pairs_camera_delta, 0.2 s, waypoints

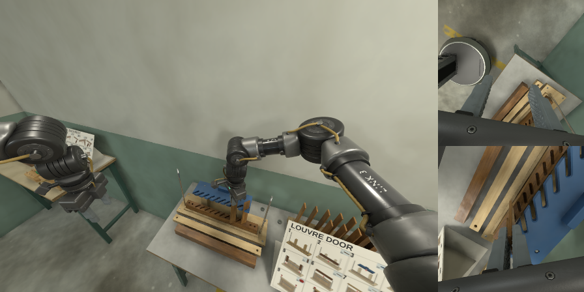R 65 252 661, 0 83 56, -41 -51 76, 6. L -392 212 486, 0 83 56, -2 -56 83, 52. Base. Camera 833, 0 -83 -56

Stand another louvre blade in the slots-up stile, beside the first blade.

R: position x=+17 y=-5 z=+5 grip=-6 | L: position x=+1 y=+0 z=+0 | base forward=+0 left=+0 turn_left=+0.0
